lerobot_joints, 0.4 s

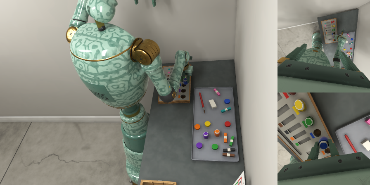R joints -1 10 -8 105 55 -126 45, 330 -245 92, 0 1 -100, 17 -98 -1, 31. L joints 135 2 -95 78 -87 118 -143, 346 -47 637, 0 0 -100, 0 -100 0, 110. Torso joints 521. Base. Camera -741 -917 1390, 48 51 -72, 53 -82 -23
{"right_j1.pos": -1.0, "right_j2.pos": 10.1, "right_j3.pos": -7.7, "right_j4.pos": 104.9, "right_j5.pos": 54.8, "right_j6.pos": -126.0, "right_j7.pos": 44.6, "right_grip.pos": 28, "left_j1.pos": 134.6, "left_j2.pos": 2.1, "left_j3.pos": -94.8, "left_j4.pos": 78.1, "left_j5.pos": -87.0, "left_j6.pos": 118.4, "left_j7.pos": -143.5, "left_grip.pos": 100, "t1.pos": 521.0, "forward.pos": 0.0, "left.pos": 0.0, "turn_left.pos": 0.0}

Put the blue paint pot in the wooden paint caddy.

{"right_j1.pos": 2.1, "right_j2.pos": 7.7, "right_j3.pos": -10.8, "right_j4.pos": 100.1, "right_j5.pos": 51.1, "right_j6.pos": -123.1, "right_j7.pos": 45.9, "right_grip.pos": 20, "left_j1.pos": 134.6, "left_j2.pos": 2.1, "left_j3.pos": -94.7, "left_j4.pos": 78.1, "left_j5.pos": -87.0, "left_j6.pos": 118.4, "left_j7.pos": -143.4, "left_grip.pos": 100, "t1.pos": 521.1, "forward.pos": 0.0, "left.pos": 0.1, "turn_left.pos": 0.0}
